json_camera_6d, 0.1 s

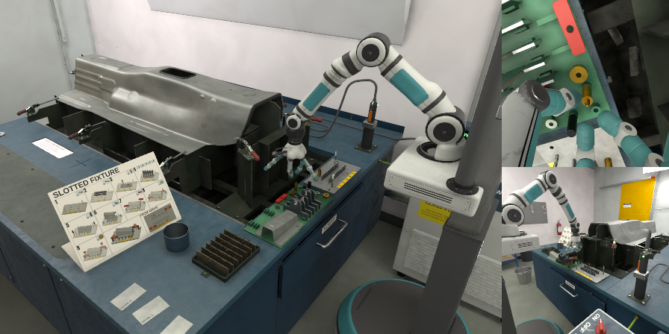R 184 25 1699, 0 86 51, 39 -47 79, 25, tips 0 -20 146, 113 -37 129, 12 16 147, -12 16 146, -113 -36 129. Base. Camera 996, 0 -87 -50
{"arm": {"position": [0.184, 0.025, 1.699], "rotation": [-0.919, -0.200, 0.340, 0.394, -0.465, 0.793], "gripper": 0.025, "thumb": [0.000, -0.020, 0.146], "index": [0.113, -0.037, 0.129], "middle": [0.012, 0.016, 0.147], "ring": [-0.012, 0.016, 0.146], "little": [-0.113, -0.036, 0.129]}, "base": [0.000, 0.000, 0.000]}

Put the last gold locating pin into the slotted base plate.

{"arm": {"position": [0.186, 0.027, 1.701], "rotation": [-0.919, -0.200, 0.339, 0.394, -0.465, 0.793], "gripper": 0.025, "thumb": [0.000, -0.020, 0.146], "index": [0.113, -0.036, 0.129], "middle": [0.012, 0.016, 0.146], "ring": [-0.011, 0.016, 0.146], "little": [-0.113, -0.037, 0.129]}, "base": [0.000, 0.000, 0.000]}
